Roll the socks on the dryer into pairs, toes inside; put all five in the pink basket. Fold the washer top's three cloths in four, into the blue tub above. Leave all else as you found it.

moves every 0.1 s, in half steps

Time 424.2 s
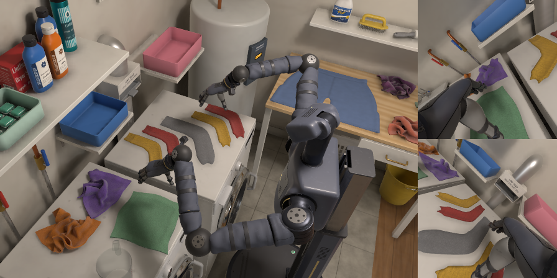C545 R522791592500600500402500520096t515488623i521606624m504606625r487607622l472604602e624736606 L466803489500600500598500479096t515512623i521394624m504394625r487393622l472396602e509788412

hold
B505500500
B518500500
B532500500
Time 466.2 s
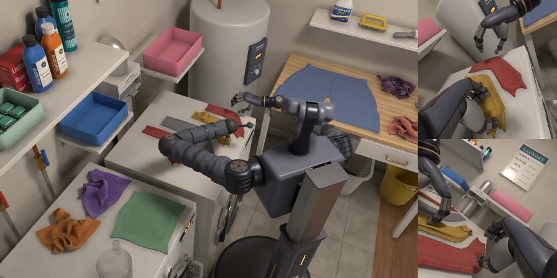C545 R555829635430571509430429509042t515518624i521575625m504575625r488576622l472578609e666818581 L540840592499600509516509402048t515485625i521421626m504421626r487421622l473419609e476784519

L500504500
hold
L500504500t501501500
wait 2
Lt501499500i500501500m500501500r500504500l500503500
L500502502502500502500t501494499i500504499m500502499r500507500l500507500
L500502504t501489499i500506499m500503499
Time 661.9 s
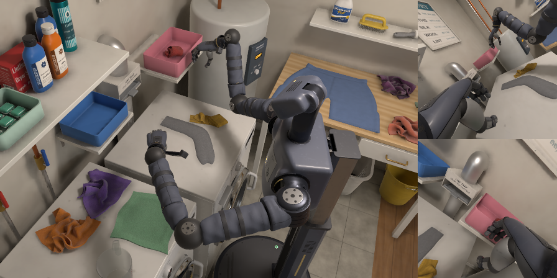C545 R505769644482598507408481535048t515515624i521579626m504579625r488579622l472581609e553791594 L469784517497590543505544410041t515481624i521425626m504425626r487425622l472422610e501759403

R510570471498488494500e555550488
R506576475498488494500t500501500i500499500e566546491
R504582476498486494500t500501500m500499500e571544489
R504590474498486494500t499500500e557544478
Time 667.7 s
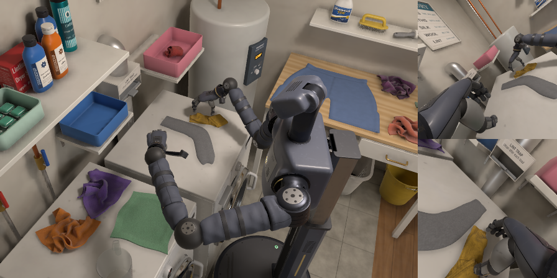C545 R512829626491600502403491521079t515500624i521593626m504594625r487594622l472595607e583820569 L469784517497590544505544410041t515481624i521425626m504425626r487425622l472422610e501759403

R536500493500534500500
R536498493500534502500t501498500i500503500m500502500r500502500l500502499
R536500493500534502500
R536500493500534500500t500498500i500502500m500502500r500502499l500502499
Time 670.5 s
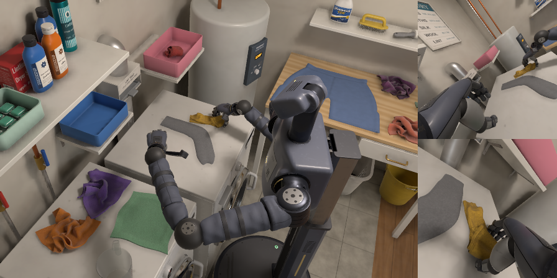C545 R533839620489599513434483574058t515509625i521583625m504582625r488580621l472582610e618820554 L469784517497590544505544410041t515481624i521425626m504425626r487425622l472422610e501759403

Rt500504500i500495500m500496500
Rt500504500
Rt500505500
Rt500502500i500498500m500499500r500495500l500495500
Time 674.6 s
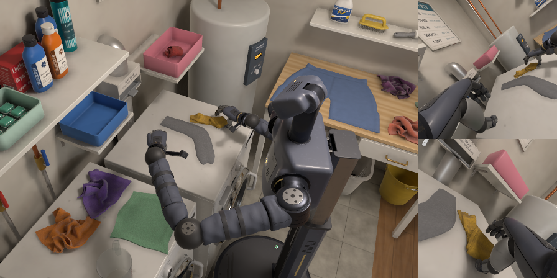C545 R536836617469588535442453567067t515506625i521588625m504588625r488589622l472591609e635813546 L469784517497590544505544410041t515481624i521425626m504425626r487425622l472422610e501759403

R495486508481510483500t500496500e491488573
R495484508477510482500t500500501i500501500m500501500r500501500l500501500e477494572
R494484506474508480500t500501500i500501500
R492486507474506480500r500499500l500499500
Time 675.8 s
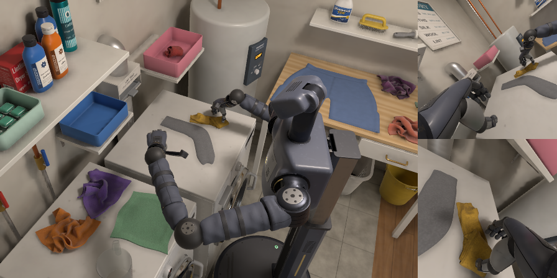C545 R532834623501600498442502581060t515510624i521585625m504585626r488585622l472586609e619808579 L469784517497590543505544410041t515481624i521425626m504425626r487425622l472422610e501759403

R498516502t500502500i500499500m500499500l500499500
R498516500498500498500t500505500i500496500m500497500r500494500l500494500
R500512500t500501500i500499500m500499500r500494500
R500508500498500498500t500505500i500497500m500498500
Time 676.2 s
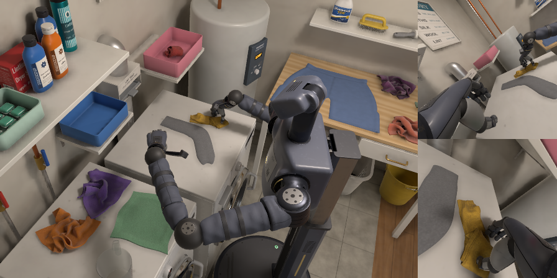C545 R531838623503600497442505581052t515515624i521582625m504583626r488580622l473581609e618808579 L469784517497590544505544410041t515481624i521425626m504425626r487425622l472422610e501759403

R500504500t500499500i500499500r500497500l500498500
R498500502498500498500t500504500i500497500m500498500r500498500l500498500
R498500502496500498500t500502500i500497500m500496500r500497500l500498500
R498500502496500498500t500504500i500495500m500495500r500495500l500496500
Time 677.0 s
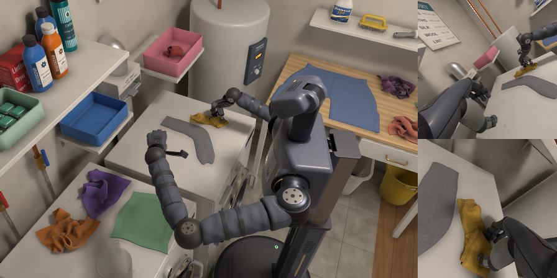C545 R531838624507599491442512581037t515521625i521573626m504573626r488571622l472573609e615808582 L469784517497590544505544410041t515481624i521425626m504425626r487425622l472422610e501759403

R498498502496500498500t500504500i500495500m500494500r500496500l500496500
R498498504t500505500i500494500m500494500r500494500l500495500
R498498504498500498500t500505500i500494500m500494500l500496500
R498500502496500496500t500505500i500494500m500494500r500494500l500495500
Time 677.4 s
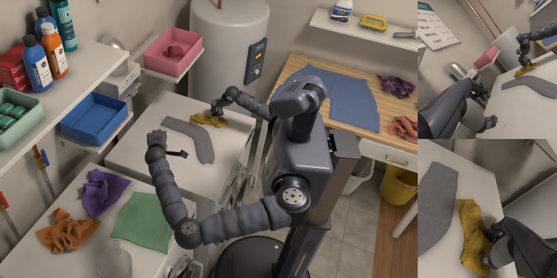C545 R530838625508599488442514580024t515527625i521566626m504566626r488565622l472567609e614807584 L469784517497590544505544410041t515481624i521425626m504425626r487425622l472422610e501759403

Rt500505500i500495500m500495500l500496500
Rt500505500
Rt500504499i500497499m500498499r500494500l500493500
Rt501508498i500495499m500497499r500493500l500493500
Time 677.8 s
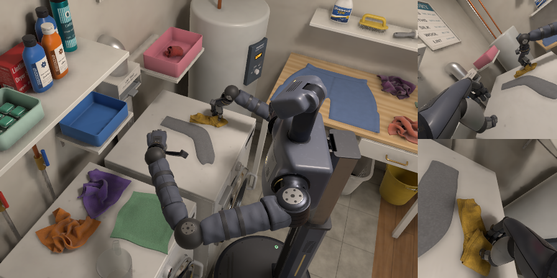C545 R530838625510599487443516580014t515532625i521561625m504561626r488560622l472562609e613807584 L469784517497590544505544410041t515481624i521425626m504425626r487425622l472422610e501759403

Ri500495499m500497499l501494500
R500498500
R500496500t500504499i500497499m500498500
Rr500499500l500499500
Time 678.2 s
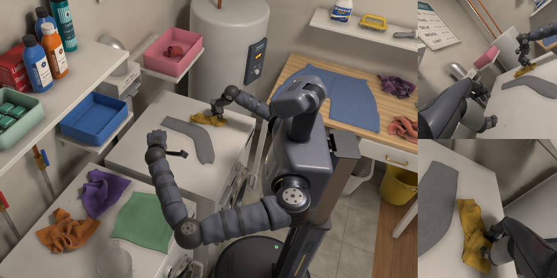C545 R530838625510599487443516580008t516535624i521558625m504558625r488554622l473556609e613807584 L469784517497590544505544410041t515481624i521425626m504425626r487425622l472422610e501759403

Ri500497499l500499500
Rt500505499m500498500r500499500l500498500
Rl500499500
Rr500499500l500499500
R500496500496500498500i500496499m500498499l500499500
R500492500492500495500t500505498r500499500
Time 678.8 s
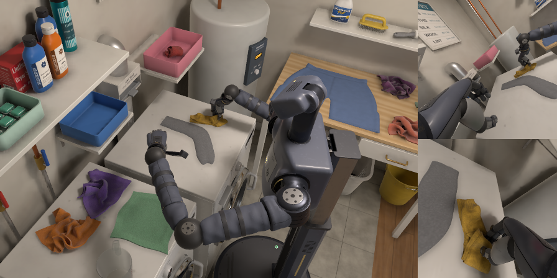C545 R530837625510598486443517580006t515536624i521557625m504557625r488553622l473554609e613806585 L469784517497590544505544410041t515481624i521425626m504425626r487425622l472422610e501759403

R498486502487500489500
R498482502481500485500
R498478502479500486500
R498478502479500486500
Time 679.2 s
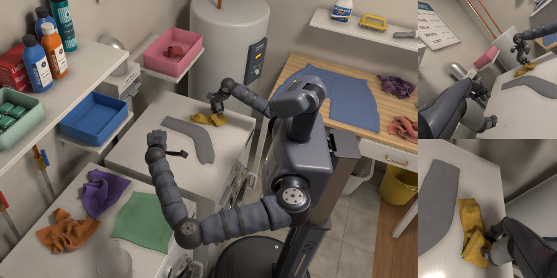C545 R530833625519594473445533577006t515535624i521557625m504556625r488552622l473554609e607803591 L469784517497590543505544410041t515481624i521425626m504425626r487425622l472422610e501759403

R498482502481500485500
R500486500483500489500
R500490500489500493500
R500494500
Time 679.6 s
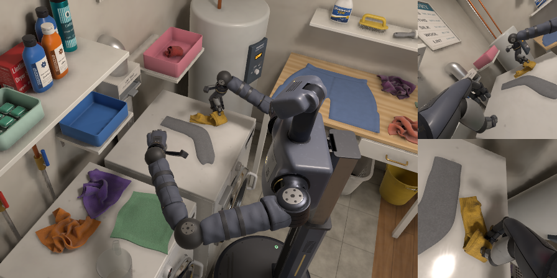C545 R530830625527589462449547572006t515535624i521556625m504556625r488552622l473554609e601799596 L469784517497590543505544410041t515481624i521425626m504425626r487425622l472422610e501759403

hold
hold
R502502498494500496500e503488510
R504502496489500493500e501478518
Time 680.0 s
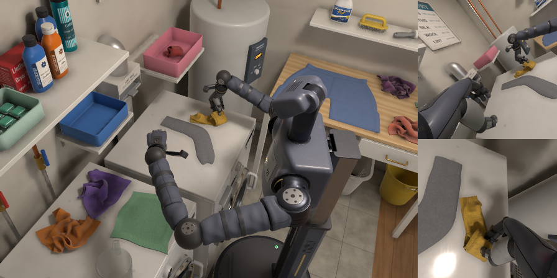C545 R531830624529587461449549571006t515535624i521556625m504556625r488552622l473554609e601798597 L469784517497590544505544410041t515481624i521425626m504425626r487425622l472422610e501759403

R504504494485500489500e498470522
R506506494481500487500e494466527
R506506496481500487500e494464527
R504506496483500489500e492464525
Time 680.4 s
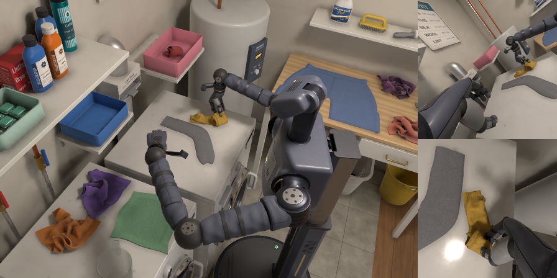C545 R532831623536579450454562564006t515535624i521556625m504556625r488552622l473554609e600791603 L469784517497590543505544410041t515481624i521425626m504425626r487425622l472422610e501759403

R500508498487500491500
R498510502489500491500e485478515
R496510504489500493500e485476517
R496510504492500495500e485480513
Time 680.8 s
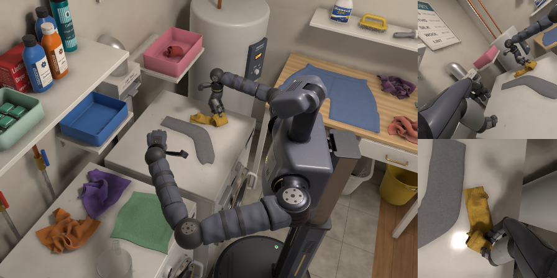C545 R532833623542571443459571558006t515535624i521556625m504556625r488552622l473554609e597785607 L469784517497590544505544410041t515481624i521425626m504425626r487425622l472422610e501759403

R496510504494500496500e487484509
R498506502494500496500e491486509
R500504500e496490506
Re500496502
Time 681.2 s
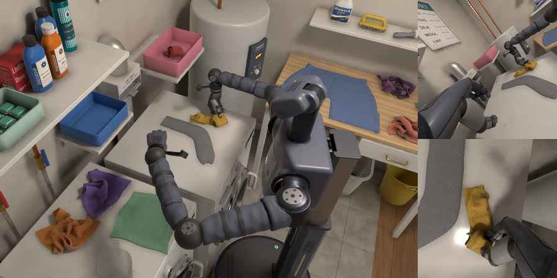C545 R531834623543567440461574554006t515535624i521556625m504556625r488552622l473554609e594782608 L469784517497590543505544410041t515481624i521425626m504425626r487425622l472422610e501759403

hold
hold
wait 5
R500502500
R500504500
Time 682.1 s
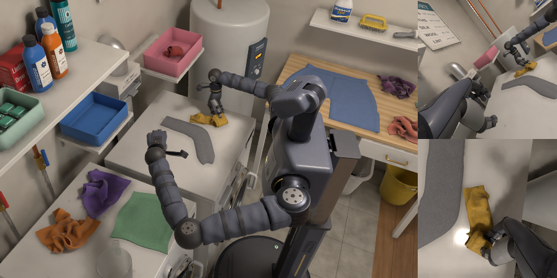C545 R531834623543567440461574555006t515535624i521556625m504556625r488552622l473554609e594782608 L469784517497590544505544410041t515481624i521425626m504425626r487425622l472422610e501759403

R500506500498500498500
R500506500t500505499
R498506500498500498500t500504500i500499500m500499500r500501500l500502500
R498504502500500500500t500501500i500502500m500502500r500506500l500506500
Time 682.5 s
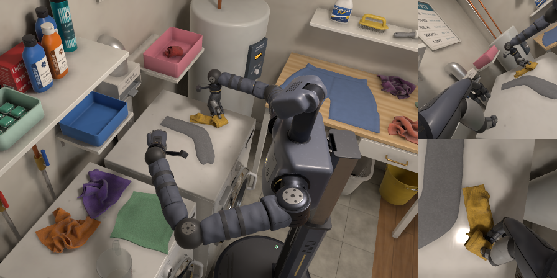C545 R531836623544566439462575553006t515535624i521557625m504556625r488552622l473554609e593783608 L469784517497590543505544410041t515481624i521425626m504425626r487425622l472422610e501759403

R498502502506500504500t500498500i500504500m500504500r500508500l500506500
R500502502513500509500t500498500i500503500m500504500l500507500
R500500502519500515500r500504500
R500498502527500518500
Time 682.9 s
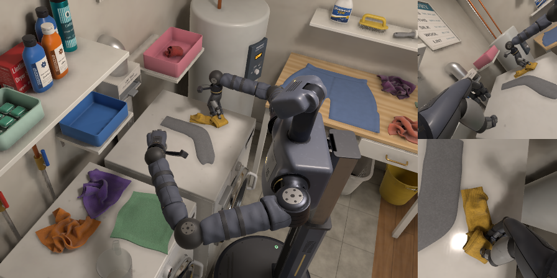C545 R531837624540574445457568560012t515533624i521560625m504561625r488560622l473562609e598783607 L469784517497590543505544410041t515481624i521425626m504425626r487425622l472422610e501759403

R500498500530500522500
R500498500530500522500t500499500i500501500m500501500r500501500l500501500
R498498502530500520500
R498500500530500520500t500498500i500502500m500502500r500502500l500502500
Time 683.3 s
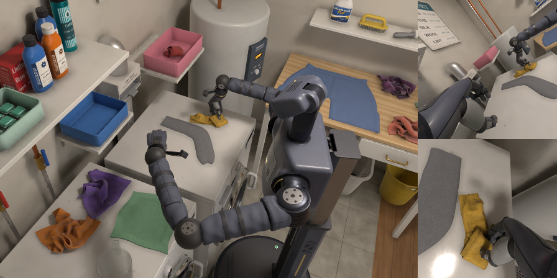C545 R530837625526590464448544573014t515532624i521561625m504561625r488562622l472563609e608787603 L469784517497590544505544410041t515481624i521425626m504425626r487425622l472422610e501759403

R500500500528500520500l500502500
R502498500528500520500t500497500i500503500m500502500r500503500l500503500
R500498500523500516500t500498500i500502500
R500500500517500511500
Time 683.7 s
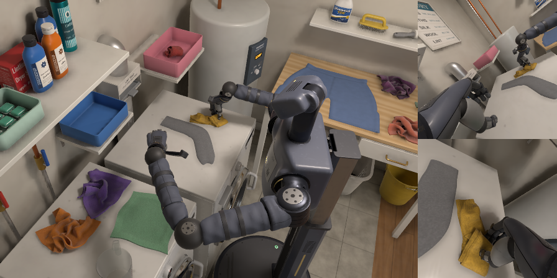C545 R529837626512598484443520580019t515530624i521564625m504564625r488564622l472566609e617791597 L469784517497590544505544410041t515481624i521425626m504425626r487425622l472422610e501759403

R500502500508500505500
hold
hold
hold
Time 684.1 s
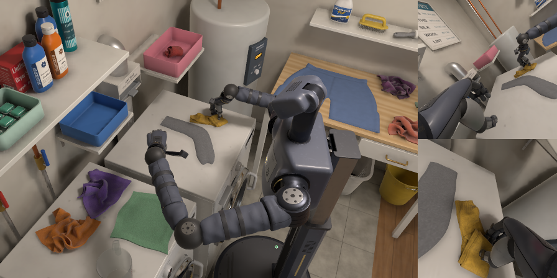C545 R529837626510599487442516580020t515529624i521564625m504564625r488565622l472567609e618792596 L469784518497590543505544410041t515481624i521425626m504425626r487425622l472422610e501759403

R500490498506500506500t500499500i500501500m500501500r500501500l500501500
R500480498515500511500m500502500l500502500
R502478496519500513500i500501500
R502480494519500515500t500496500i500504500m500504500r500504500l500504500
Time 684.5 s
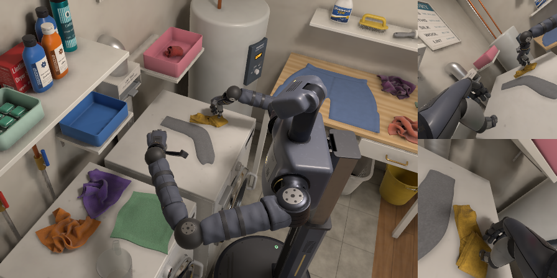C545 R529833626502600499442502581022t515529624i521565625m504566625r488566622l472568609e621793593 L469784517497590544505544410041t515481624i521425626m504425626r487425622l472422610e501759403

R505486492515500511500t500495500i500505500m500505500r500505500l500504500
R511494487511500507500m500504500
R514498479509500507500t500493500i500506500m500506500r500506500l500506500
R518498475508500505500t500496500i500504500m500503500r500504500l500504500
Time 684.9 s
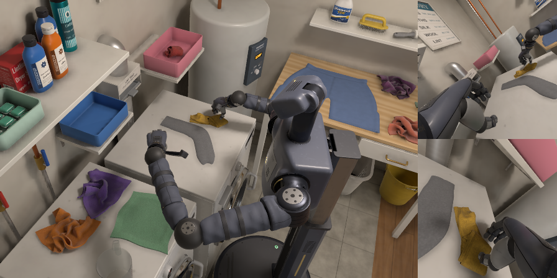C545 R531832623495600507442491581035t515522624i521572625m504572625r488573622l472574609e627796587 L469784518497590543505544410041t515481624i521425626m504425626r487425622l472422610e501759403

R518498475508500505500t500492500i500508500m500508500r500508500l500508500
R516502477508500505500t500497500i500503500m500503500r500503500l500503500
R513512483511500507500t500494500i500506500m500506500r500506500l500506500
R509520487513500509500i500503500m500503500r500503500l500503500
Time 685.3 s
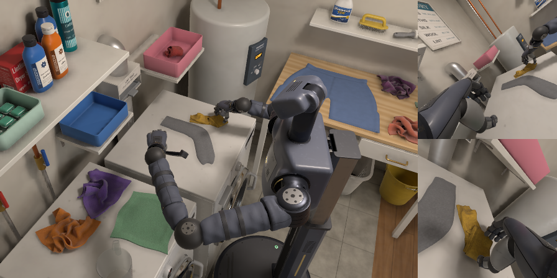C545 R534833619490598515443482580047t514516624i521578625m504578625r488579622l472581610e633798580 L469784517497590544505544410041t515481624i521425626m504425626r487425622l472422610e501759403

R507524489513500509500t501495500i500505500m500505500r500505500l500505500
R505524492511500509500t501498500i500501500m500502500r500501500l500501500
R502520496509500507500e510510473
R500514500506500504500t500502500r500496500l501497500
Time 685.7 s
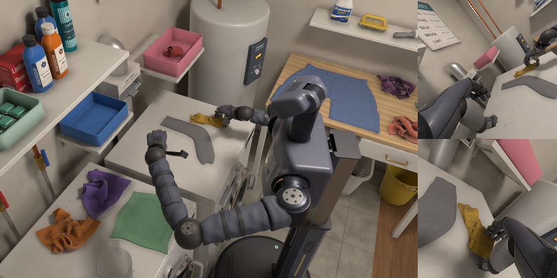C545 R535838618484596522444472578053t515513624i521580625m504581625r488581622l472583609e636802572 L469784517497590544505544410041t515481624i521425626m504425626r487425622l472422610e501759403

R498508500506500504500t500507500i500498500m500499500r500494500l500495500
R498504502506500504500t500503500i500497500m500497500r500497500l500498500
R498504502506500504500t500503500i500498500m500499500r500497499l500496500
R498504504506500506500t500506499i500496500m500497500r500497499l500496500
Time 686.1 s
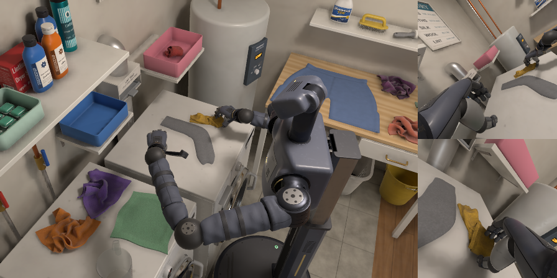C545 R534838618481594527445467577046t515517624i521578625m504579625r488576622l472578610e636803569 L469784517497590544505544410041t515481624i521425626m504425626r487425622l472422610e501759403

R498504504506500506500i500496500r500497500
R496504506508500505500t500506500i500496500m500497500r500497500l500497500
R496502504508500505500t500504500i500496500m500497500r500497500l500497500
R498502504506500506500t500504500m500497500r500497500l500497500
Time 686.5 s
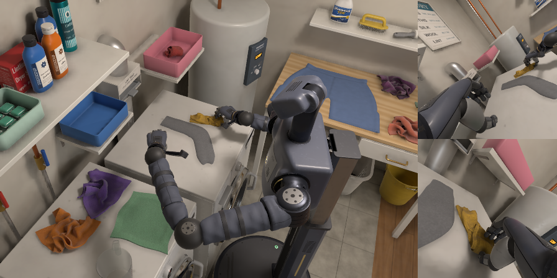C545 R534839619477592532446461575034t515525624i521573625m504575625r488572621l472574609e636806565 L469784517497590544505544410041t515481624i521425626m504425626r487425622l472422610e501759403

R498502504506500506500t500503500i500496500m500497500r500496500l500497500
Rt500503500m500497500l500497500
R498500502502500502500t500503500i500496500m500497500r500497500l500497500
Rt500503499m500497499r500497500l500497500
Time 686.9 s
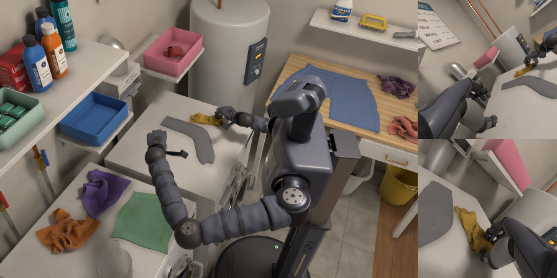C545 R533839620475590535447457573027t516528624i521569625m504572625r488568621l472570610e636807562 L469784517497590544505544410041t515481624i521425626m504425626r487425622l472422610e501759403

R500500500t500503499i500497499m500497499r500497500l500497500
Rt500502500m500497500r500497500l500497500
Rt500499501i500499500m500499501
Rt500498501i500501501
Rr500499500l501499500
Ri500499500m500499500r500498500l501498500
hold
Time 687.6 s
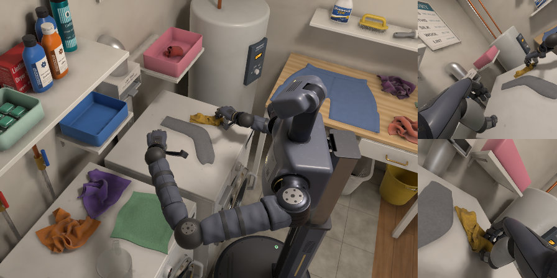C545 R533839620475590535447457573024t516529624i521567625m504569625r488563621l473566610e636807562 L469784517497590544505544410041t515481624i521425626m504425626r487425622l472422610e501759403

R500500500504500502500i500499500r500501500l500500499
R498500502508500505500t500498500r500502500l500502500
R498500502511500507500t500503500i500498500m500499500r500499500l500499500
R498502502513500509500t500506499i500497499m500498499l500499500
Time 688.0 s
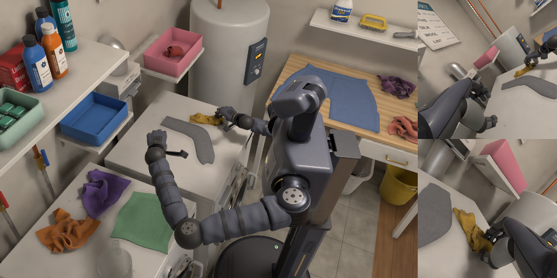C545 R533838621471587540449450570023t516529624i521566625m504568625r488564621l473565609e636809558 L469784517497590544505544410041t515481624i521425626m504425626r487425622l472422610e501759403

R498502504513500509500
R498500504513500509500t500505499i500497499m500498499r500499500l500499500
R498500502511500509500r500499500l500499500e494512472
R498502502509500507500m500499500e497506486
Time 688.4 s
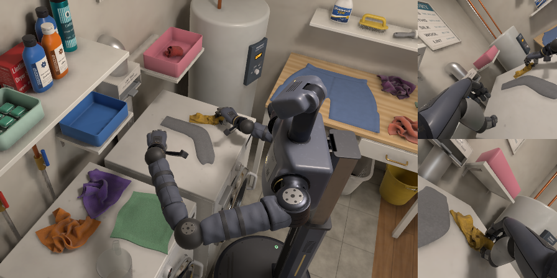C545 R532839621466581548453441566015t516535623i521563624m504566624r488562621l473564609e635812551 L469784517497590544505544410041t515481624i521425626m504425626r487425622l472422610e501759403

R498502502506500504500l500499500e500500496
Rm500499500r500499500e502496506
R500498500498500498500t500501500l500499500
R500496500494500496500i500499500
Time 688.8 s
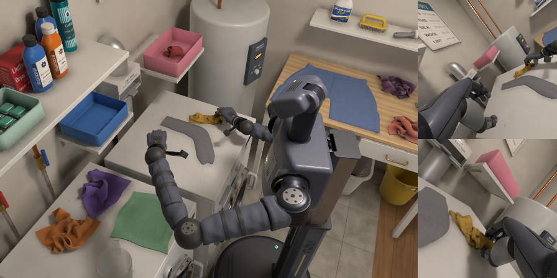C545 R532838622466581548453441565014t516535623i521563624m504565624r488561621l473563609e635811552 L469784517497590544505544410041t515481624i521425626m504425626r487425622l472422610e501759403

R500494502489500493500
R498492504487500491500m500499500l500499500
R496492504483500487500t500501499i500499500r500499500
R494490506479500484500
